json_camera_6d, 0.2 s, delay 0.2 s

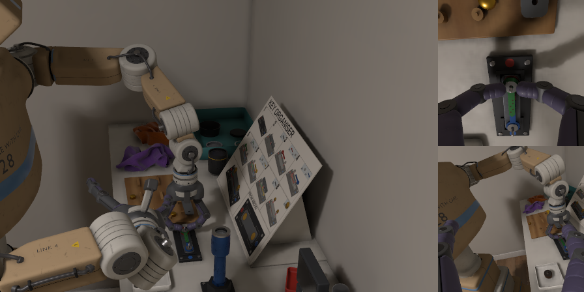R -163 86 1137, -24 -37 90, 91 23 34, 126, tips 0 -74 146, 0 74 147. L -86 213 1547, -3 89 45, 98 -6 19, 11, tips 0 14 130, 0 -13 131. Base. Camera 1716, 3 -90 -44
{"right": {"position": [-0.163, 0.086, 1.137], "rotation": [0.332, -0.899, -0.284, 0.912, 0.229, 0.340], "gripper": 0.126, "thumb": [0.000, -0.074, 0.146], "index": [0.000, 0.074, 0.147]}, "left": {"position": [-0.086, 0.213, 1.547], "rotation": [-0.192, -0.444, 0.875, 0.981, -0.057, 0.186], "gripper": 0.011, "thumb": [0.000, 0.014, 0.130], "index": [0.000, -0.013, 0.131]}, "base": [0.000, 0.000, 0.000]}

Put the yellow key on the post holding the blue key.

{"right": {"position": [-0.163, 0.086, 1.137], "rotation": [0.331, -0.900, -0.284, 0.912, 0.229, 0.339], "gripper": 0.126, "thumb": [0.000, -0.074, 0.146], "index": [0.000, 0.074, 0.147]}, "left": {"position": [-0.086, 0.211, 1.546], "rotation": [-0.192, -0.445, 0.875, 0.981, -0.057, 0.186], "gripper": 0.015, "thumb": [0.000, 0.016, 0.130], "index": [0.000, -0.016, 0.131]}, "base": [0.000, 0.000, 0.000]}
